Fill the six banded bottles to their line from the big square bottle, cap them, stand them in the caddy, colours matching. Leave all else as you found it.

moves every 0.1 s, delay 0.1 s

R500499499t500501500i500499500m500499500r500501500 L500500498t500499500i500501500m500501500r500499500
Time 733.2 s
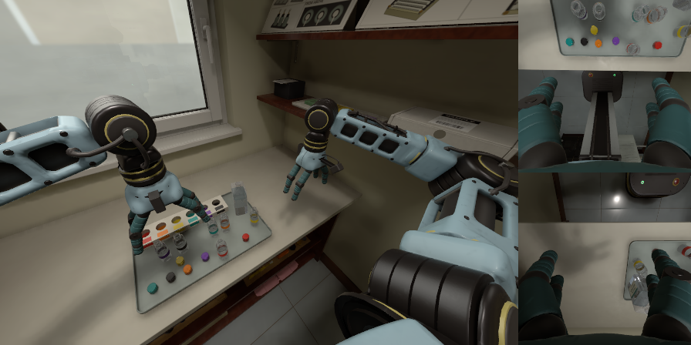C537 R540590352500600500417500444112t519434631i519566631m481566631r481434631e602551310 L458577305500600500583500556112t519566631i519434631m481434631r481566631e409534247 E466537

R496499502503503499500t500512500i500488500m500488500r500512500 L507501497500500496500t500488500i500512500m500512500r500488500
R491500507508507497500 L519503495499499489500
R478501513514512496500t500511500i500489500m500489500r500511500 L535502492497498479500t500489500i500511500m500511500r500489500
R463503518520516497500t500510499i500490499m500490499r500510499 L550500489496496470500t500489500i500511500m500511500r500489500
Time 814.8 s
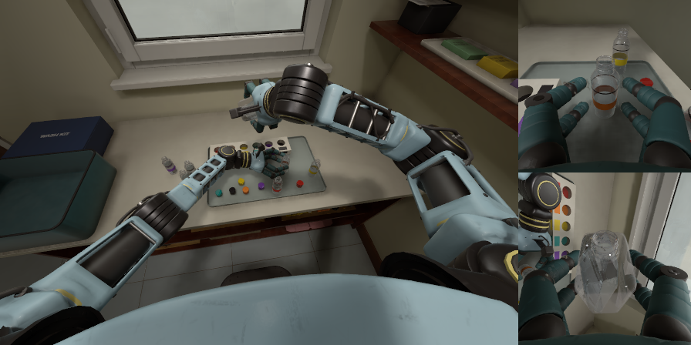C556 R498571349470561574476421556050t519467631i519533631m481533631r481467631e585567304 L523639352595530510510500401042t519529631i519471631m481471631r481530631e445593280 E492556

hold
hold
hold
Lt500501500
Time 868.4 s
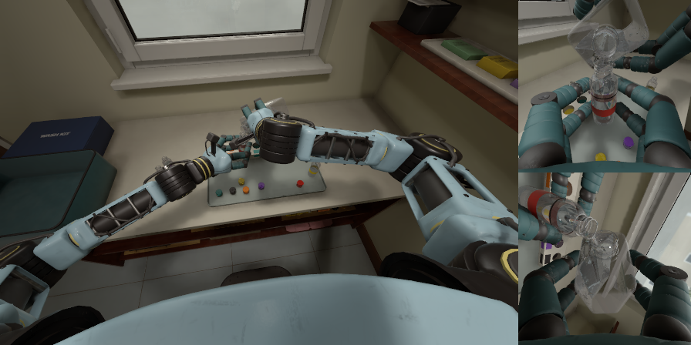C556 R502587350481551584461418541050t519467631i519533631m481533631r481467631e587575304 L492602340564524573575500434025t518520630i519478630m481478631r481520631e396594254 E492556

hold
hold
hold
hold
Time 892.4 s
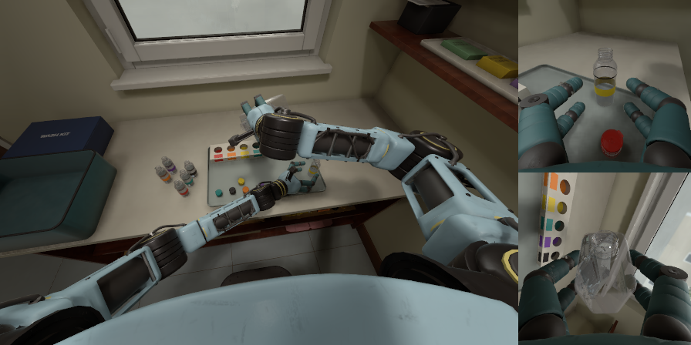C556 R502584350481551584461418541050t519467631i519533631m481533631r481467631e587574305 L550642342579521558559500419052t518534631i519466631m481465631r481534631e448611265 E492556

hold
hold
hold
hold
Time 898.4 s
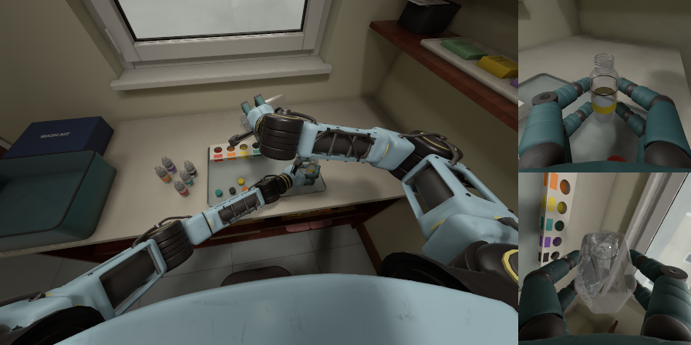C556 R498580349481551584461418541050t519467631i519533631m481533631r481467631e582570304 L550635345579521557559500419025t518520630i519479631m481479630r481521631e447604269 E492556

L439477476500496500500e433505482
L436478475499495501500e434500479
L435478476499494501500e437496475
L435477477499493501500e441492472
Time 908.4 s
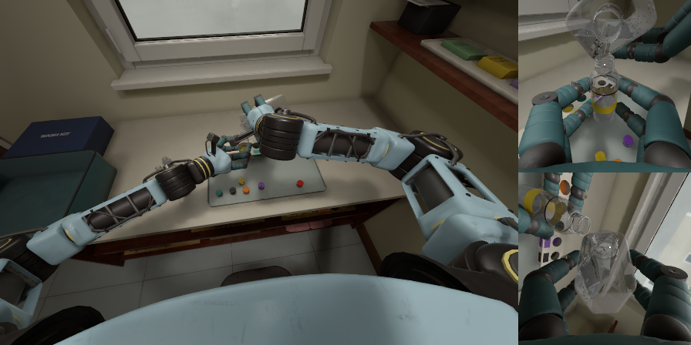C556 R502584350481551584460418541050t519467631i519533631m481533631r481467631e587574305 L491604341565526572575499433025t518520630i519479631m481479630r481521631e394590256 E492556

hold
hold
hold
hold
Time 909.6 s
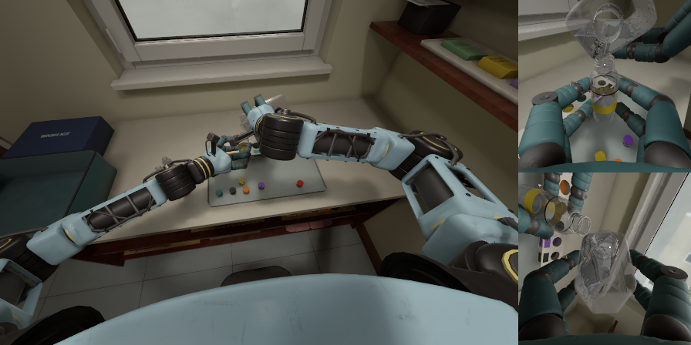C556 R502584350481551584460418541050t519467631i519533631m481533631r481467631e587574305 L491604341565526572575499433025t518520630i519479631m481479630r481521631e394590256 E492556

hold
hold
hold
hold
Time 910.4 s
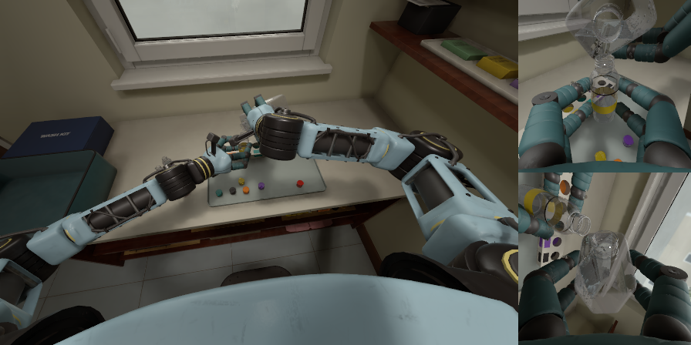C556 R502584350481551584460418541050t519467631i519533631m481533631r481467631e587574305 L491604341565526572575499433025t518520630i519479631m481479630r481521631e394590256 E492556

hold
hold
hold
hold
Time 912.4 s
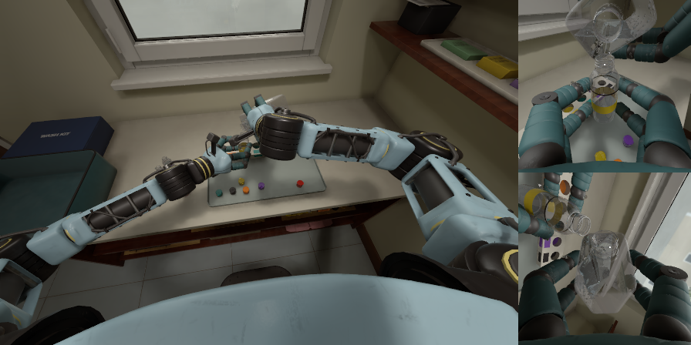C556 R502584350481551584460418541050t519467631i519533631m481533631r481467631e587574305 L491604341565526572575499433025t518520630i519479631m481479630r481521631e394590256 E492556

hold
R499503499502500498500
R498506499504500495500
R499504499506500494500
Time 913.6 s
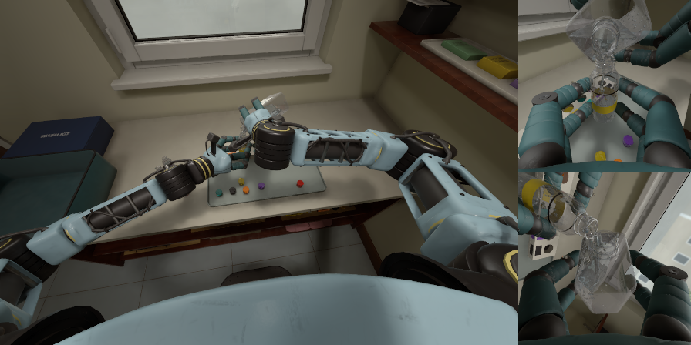C556 R502585350485546588453419534050t519467631i519533631m481533631r481467631e585574306 L491604341565526572575499433025t518520630i519479631m481479630r481521631e394590256 E492556

Lt500484494r500475490
R500499498
hold
R500499498501500499500
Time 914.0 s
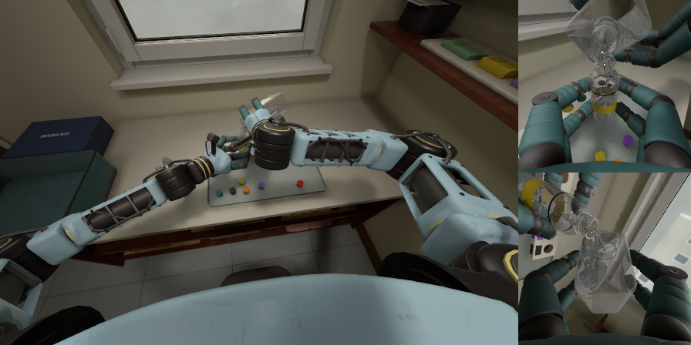C556 R502585350485546588453419534050t519467631i519533631m481533631r481467631e585574306 L491604341565526572575499433025t518520630i519479631m481479630r481521631e394590256 E492556

hold
hold
hold
hold
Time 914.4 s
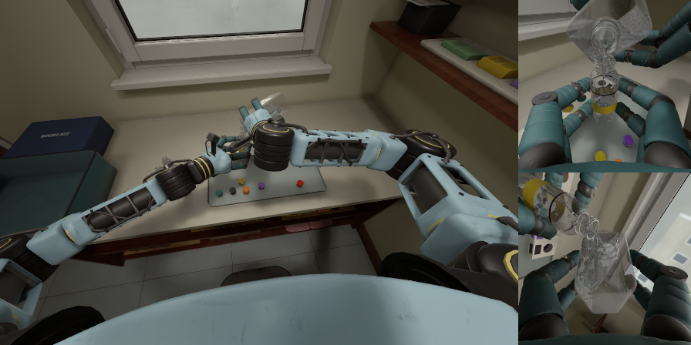C556 R502585350486545588452419534050t519467631i519533631m481533631r481467631e585574306 L491604341565526572575499433025t518520630i519479631m481479630r481521631e394590256 E492556

hold
hold
hold
R501498499501501499500
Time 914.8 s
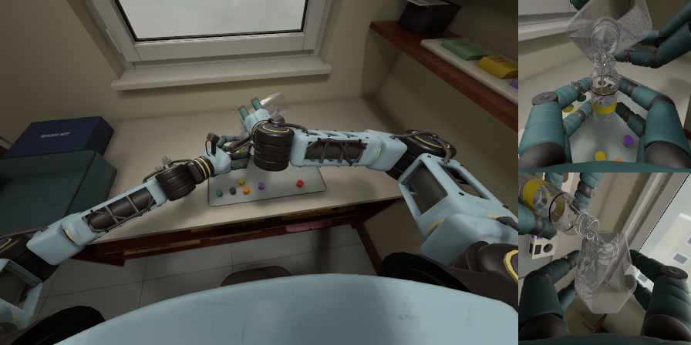C556 R502585350486545588452419534050t519467631i519533631m481533631r481467631e585574306 L491604341565526572575499433025t518520630i519479631m481479630r481521631e394590256 E492556

hold
hold
R500499498
hold
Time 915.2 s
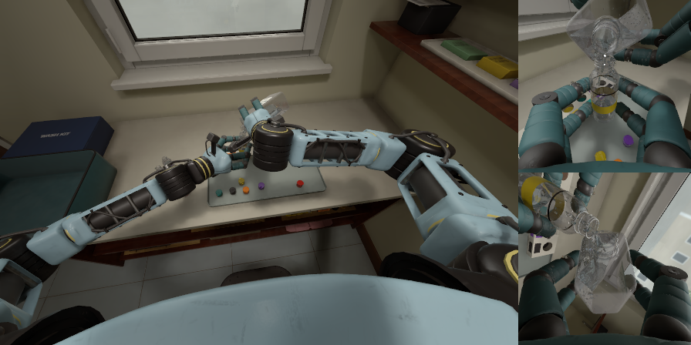C556 R502585350487545589452419534050t519467631i519533631m481533631r481467631e584574306 L491604341565526572575499433025t518520630i519479631m481479630r481521631e394590256 E492556

hold
R500499499
hold
hold
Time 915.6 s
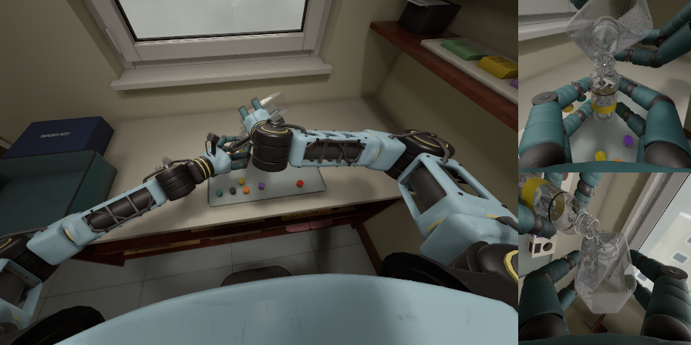C556 R502585350487545589452419534050t519467631i519533631m481533631r481467631e584574306 L491604341565526572575499433025t518520630i519479631m481479630r481521631e394590256 E492556

hold
hold
hold
hold
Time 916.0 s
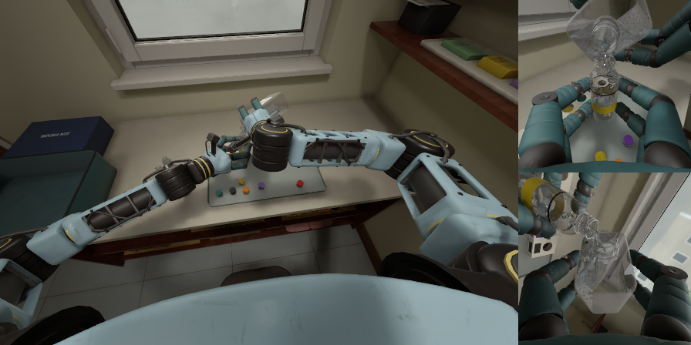C556 R502585350487545589452419534050t519467631i519533631m481533631r481467631e584574306 L491604341565526572575499433025t518520630i519479631m481479630r481521631e394590256 E492556

hold
hold
hold
hold
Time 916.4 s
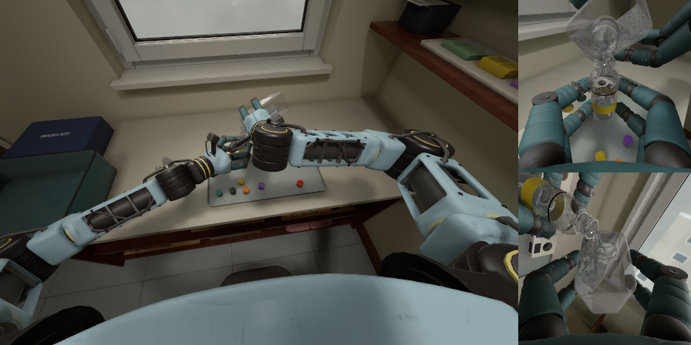C556 R502585350487545589452419534050t519467631i519533631m481533631r481467631e584574306 L491604341565526572575499433025t518520630i519479631m481479630r481521631e394590256 E492556

R501499499501499499500
R500498498502499498500
R500498498502500498500
hold
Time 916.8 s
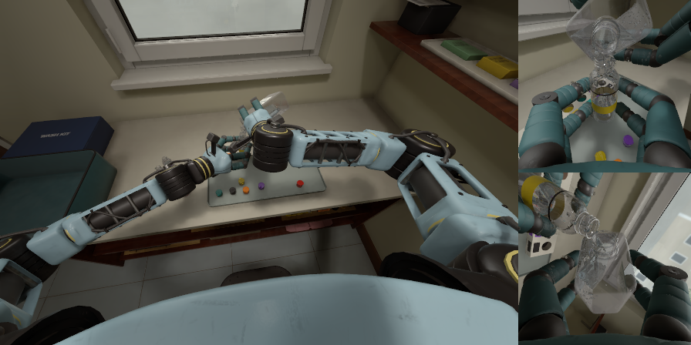C556 R502585350487544589451419532050t519467631i519533631m481533631r481467631e584574306 L491604341565526572575499433025t518520630i519479631m481479630r481521631e394590256 E492556

hold
R501499499501500499500
hold
hold
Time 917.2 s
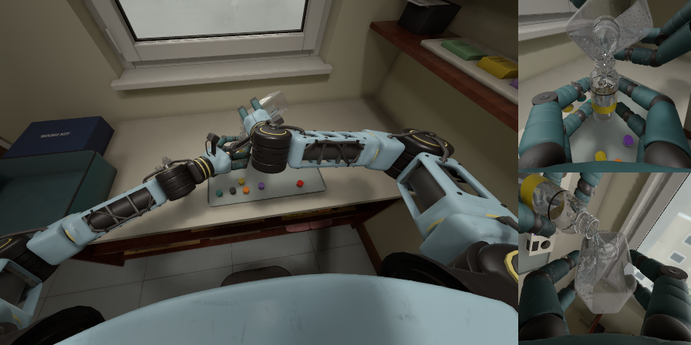C556 R502585350488543589450420532050t519467631i519533631m481533631r481467631e584573306 L491604341565526572575499433025t518520630i519479631m481479630r481521631e394590256 E492556

R500499499
R500499499501500500500
hold
R500498498501500499500
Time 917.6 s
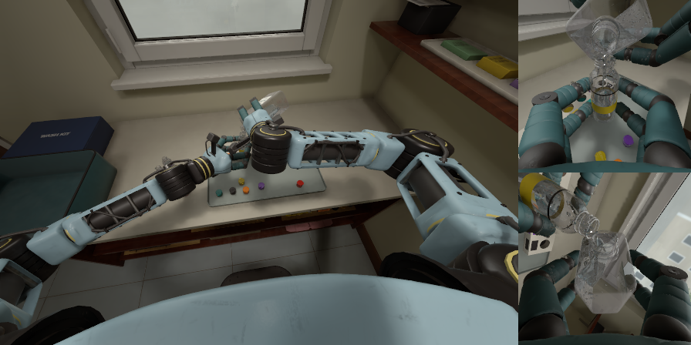C556 R502585350488543590450419531050t519467631i519533631m481533631r481467631e584573306 L491604341565526572575499433025t518520630i519479631m481479630r481521631e394590256 E492556

hold
hold
R500499499
hold
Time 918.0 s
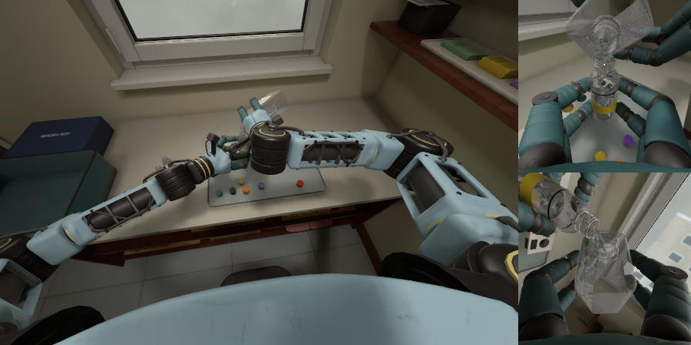C556 R502584350488542590449420531050t519467631i519533631m481533631r481467631e584573306 L491604341565526572575499433025t518520630i519479631m481479630r481521631e394590256 E492556

hold
hold
hold
hold
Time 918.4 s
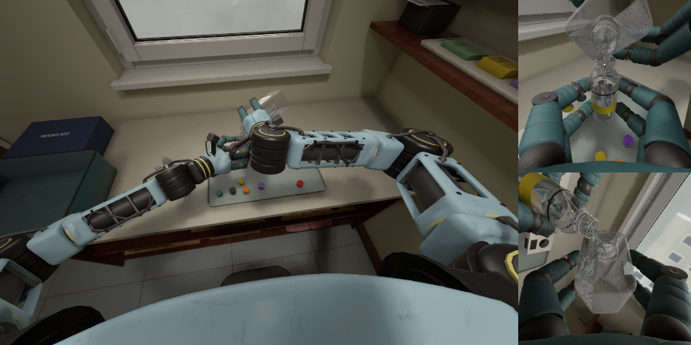C556 R502584350488542590449420531050t519467631i519533631m481533631r481467631e584573306 L491604341565526572575499433025t518520630i519479631m481479630r481521631e394590256 E492556

hold
hold
hold
hold
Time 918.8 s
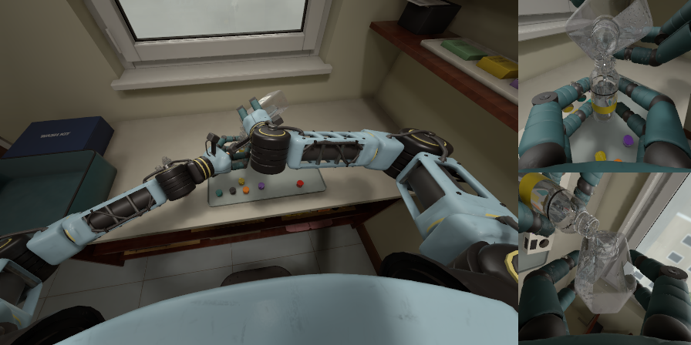C556 R502584350488542590449420531050t519467631i519533631m481533631r481467631e584573306 L491604341565526572575499433025t518520630i519479631m481479630r481521631e394590256 E492556

hold
hold
hold
hold
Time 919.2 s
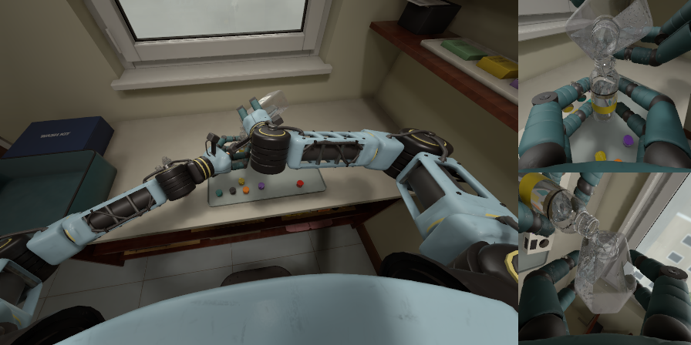C556 R502584350488542590449420531050t519467631i519533631m481533631r481467631e584573306 L491604341565526572575499433025t518520630i519479631m481479630r481521631e394590256 E492556

R500499498
hold
hold
hold
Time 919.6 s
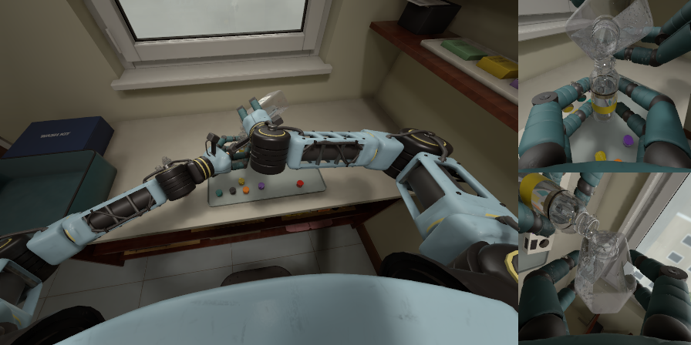C556 R502584350488542590449420531050t519467631i519533631m481533631r481467631e583573306 L491604341565526572575499433025t518520630i519479631m481479630r481521631e394590256 E492556

hold
R500499499501500500500
hold
R501499499500500500500
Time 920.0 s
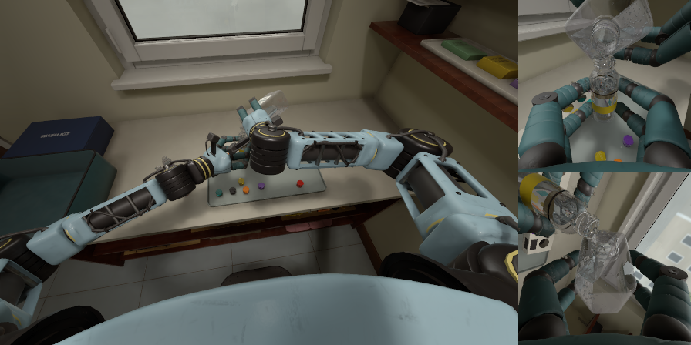C556 R502584350488542590449420531050t519467631i519533631m481533631r481467631e583573306 L491604341565526572575499433025t518520630i519479631m481479630r481521631e394590256 E492556

R501500499499500501500
R501501499497500503500
R501502499495500505500
R501502499495500506500
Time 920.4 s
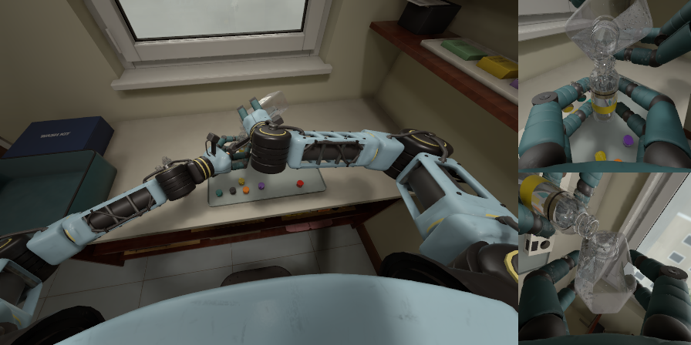C556 R502585350487543589451419532050t519467631i519533631m481533631r481467631e584574306 L491604341565526572575499433025t518520630i519479631m481479630r481521631e394590256 E492556

R501501499496500505500e505499499
R501501498497500503500
hold
hold
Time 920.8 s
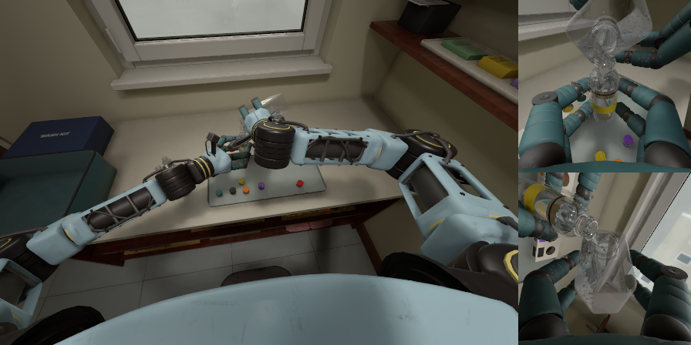C556 R502585350485547587455419536050t519467631i519533631m481533631r481467631e585574306 L491603341565526572575499433025t518520630i519479631m481479630r481521631e394590256 E492556

R500499499
hold
hold
hold
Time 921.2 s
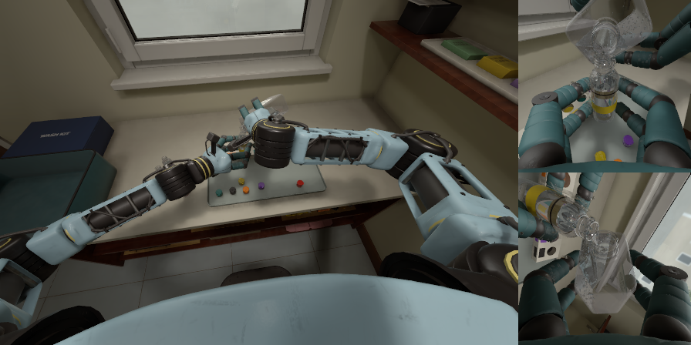C556 R502585350485548587455419537050t519467631i519533631m481533631r481467631e585573306 L491603341565526572575499433025t518520630i519479631m481479630r481521631e394590256 E492556

hold
hold
hold
hold
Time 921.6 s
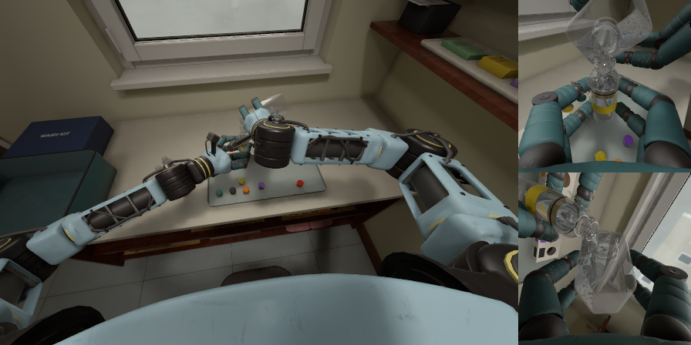C556 R502585350485547587455419537050t519467631i519533631m481533631r481467631e585573306 L491603341565526572575499433025t518520630i519479631m481479630r481521631e394590256 E492556

hold
hold
hold
hold
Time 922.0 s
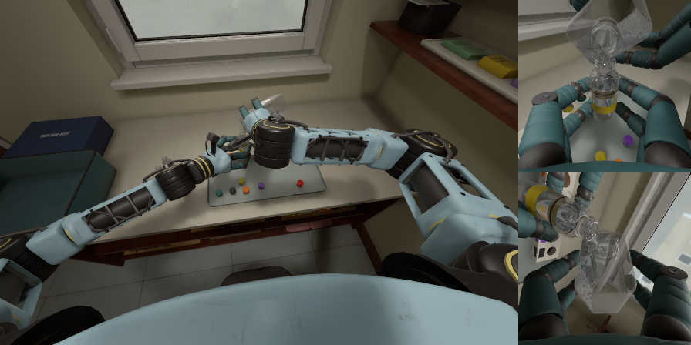C556 R502585350485548587455419537050t519467631i519533631m481533631r481467631e585573306 L491603341565526572575499433025t518520630i519479631m481479630r481521631e394590256 E492556

hold
hold
hold
hold
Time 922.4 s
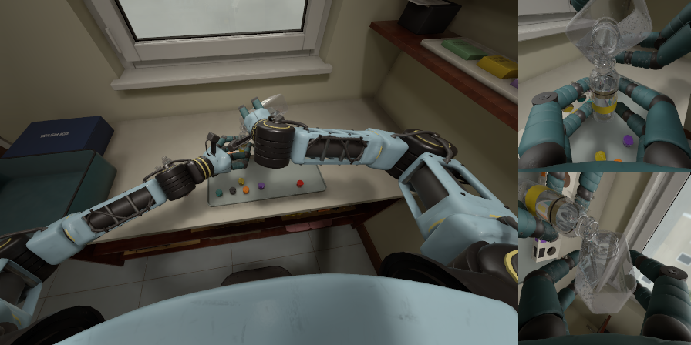C556 R502585350485548587455419537050t519467631i519533631m481533631r481467631e585573306 L491603341565526572575499433025t518520630i519479631m481479630r481521631e394590256 E492556

R509496506500500502500 L494503493
R519496513500500505500 L485507487
R531503518500500516500 L472507485
R538514518500501527500 L461505487
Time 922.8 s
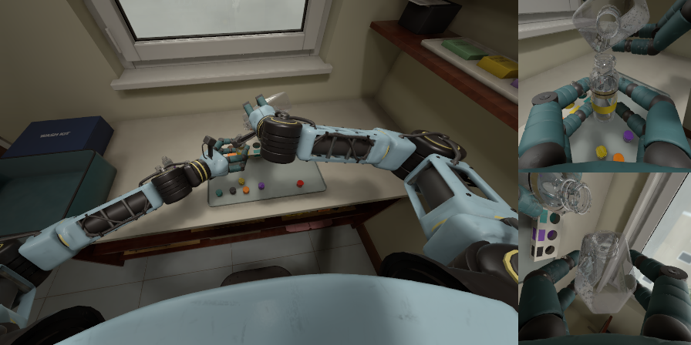C556 R501581352483547587458417537050t519467631i519533631m481533631r481467631e584569304 L484601338565526572575499433025t518520630i519479631m481479630r481521631e388586253 E492556

R540521515500502536500 L452501491
R537524512500504540500e551510452 L447499495
R533524509500507542500e539509456 L444497497
R529524508500509542500e527511462 L444496499
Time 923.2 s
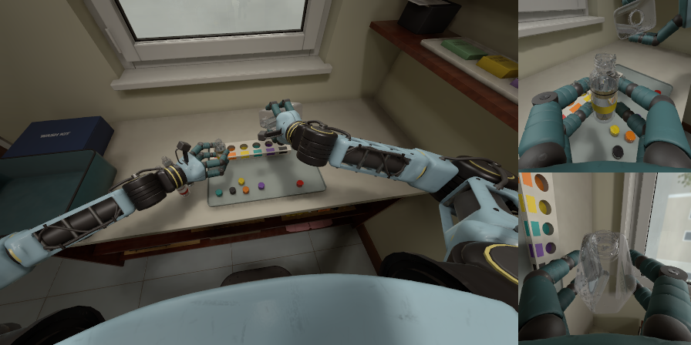C556 R518592359468537587497408538050t519467631i519533631m481533631r481467631e606577291 L472605336565526572574499433025t518520630i519479631m481479630r481521631e384581244 E492556

R526523507499512541500 L448496499
R525522507497514540500 L455497499
R525521507496517539500 L465497499
R525521508495519538500 L474498499
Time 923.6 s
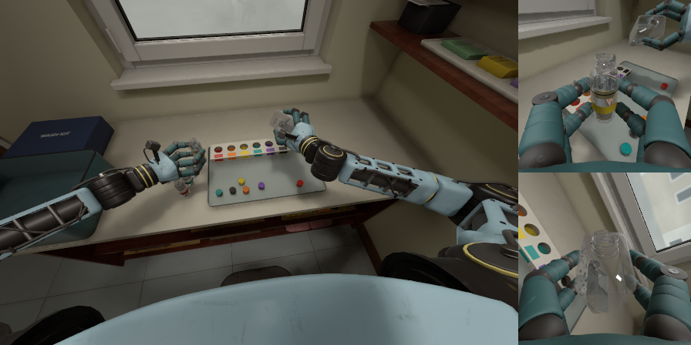C556 R527599362467523592545419537050t519467631i519533631m481533631r481467631e614581279 L455605336565526572574499433025t518520630i519479631m481479630r481521631e378568237 E492556

R524520508494522537500e492524488 L485499499
R525520508492524535500
R525520508491525534500
R525521508489526532500
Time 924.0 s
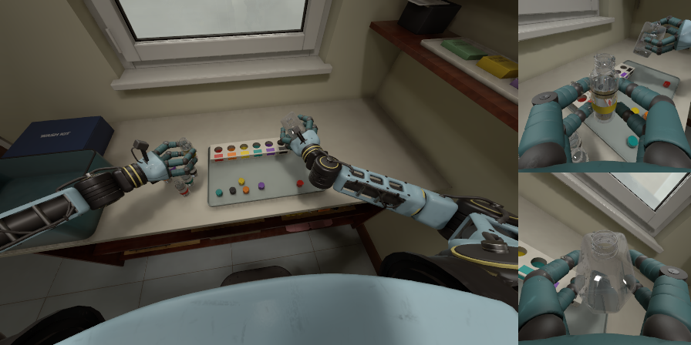C556 R535606365482519597583450525050t519467631i519533631m481533631r481467631e612589274 L450604336565525572574499433025t518520630i519479631m481479630r481521631e377563235 E492556

R527522509487528530500
R528524510485529528500e476527496
R529529510484528525500e471532492
R528534509485524521500e468533488
